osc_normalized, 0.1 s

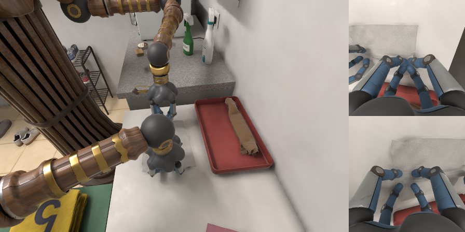R 682 -186 843, -8 21 -97, 40 90 16, 41, tips 0 -30 178, 31 0 177, 0 30 178, -30 0 177. L 604 -6 871, 8 -21 -97, -92 37 -16, 5, tips 0 14 176, 10 2 174, 1 -11 175, -12 -1 175. Base. Camera 834 -444 1419, -26 62 -74, 94 33 -5

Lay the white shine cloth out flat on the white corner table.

[-0.003, 0.008, 0.009, 0.000, 0.000, 0.000, 0.37, 0.000, 0.000, 0.000, 0.000, 0.000, 0.000, 0.000, 0.000, 0.000, -0.007, -0.004, 0.001, 0.000, 0.000, 0.000, 0.000, 0.000, 0.000, 1.00, 0.000, 0.000, 0.000, 0.000, 0.000, 0.000, 0.000, 0.000, 0.000, 0.000, 0.000, 0.000, 0.000, 0.000, 0.000]
